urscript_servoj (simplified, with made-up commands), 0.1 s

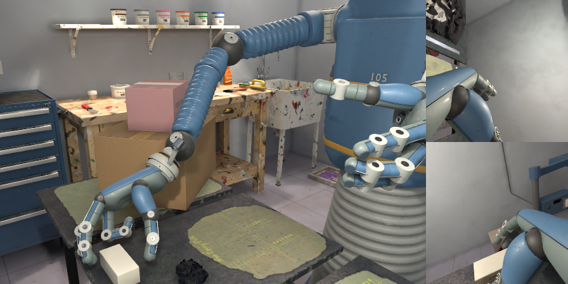R joints 83 13 49 53 23 19 -17, 996 -94 48, 37 59 -71, 84 -54 -1, 108, tips 27 5 198, 42 139 200, 11 139 200, -19 64 107. L joints 132 5 5 133 5 81 105, 728 262 389, 87 -49 8, -48 -78 40, 154, tips 26 17 196, 37 -167 199, 7 -168 200, -22 -169 194. Torso joints 351. Camera 1233 585 524, -57 -77 -30, -80 60 0
right: servoj([1.4545, 0.2241, 0.8554, 0.9165, 0.4005, 0.3354, -0.2922])
right: rq_move(76)
right: set_thumb([0.027, 0.005, 0.198])
right: set_index([0.042, 0.139, 0.200])
right: set_middle([0.011, 0.139, 0.200])
right: set_ring([-0.019, 0.064, 0.107])
left: servoj([2.3005, 0.0851, 0.0817, 2.3137, 0.0874, 1.4160, 1.8357])
left: rq_move(0)
left: set_thumb([0.026, 0.017, 0.196])
left: set_index([0.037, -0.167, 0.199])
left: set_middle([0.007, -0.168, 0.200])
left: set_ring([-0.022, -0.169, 0.194])
set_torso([0.351])

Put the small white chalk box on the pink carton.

right: servoj([1.4507, 0.2239, 0.8600, 0.9007, 0.3951, 0.3293, -0.2894])
right: rq_move(77)
right: set_index([0.042, 0.137, 0.200])
right: set_middle([0.011, 0.137, 0.200])
right: set_ring([-0.019, 0.065, 0.105])
left: servoj([2.3003, 0.0840, 0.0830, 2.3113, 0.0885, 1.4132, 1.8347])
